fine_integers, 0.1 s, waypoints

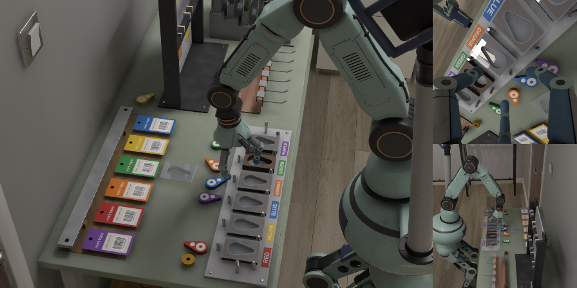R 345 -42 880, -13 -4 -99, 97 19 -14, 84, tips 0 -50 147, 43 25 147, -43 25 147. Base. Camera 163 1198 2121, 14 -72 -68, -98 -18 0
34471,-4175,87957,-19407,-23699,1812,8363,0,-5013,14652,4280,2464,14675,-4326,2492,14673,0,0,0

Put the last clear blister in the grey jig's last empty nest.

46425,-4108,86737,-22172,-22137,312,8489,0,-5057,14653,4356,2494,14674,-4403,2523,14671,-4,-27,2
